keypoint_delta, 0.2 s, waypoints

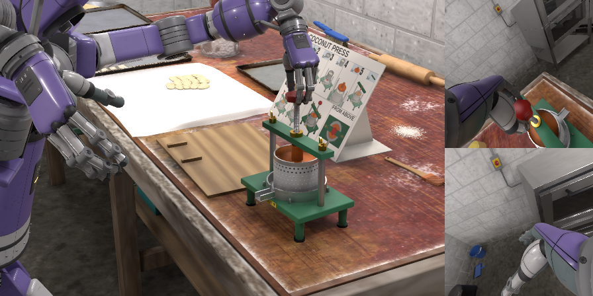R -145 354 880, 73 61 30, 10 34 -94, 96, tips 15 -12 123, 21 106 124, 4 106 125, -13 107 122. L 156 568 1600, 0 100 -1, -30 1 95, 44, tips 16 -17 124, 24 -76 125, 6 -75 125, -10 -42 56. Base. Camera 1678, -1 40 92, 100 3 0

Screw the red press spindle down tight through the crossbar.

R500500500 L502501500521499490476500513t499486497i499508499m500509498r500499500 B500500500
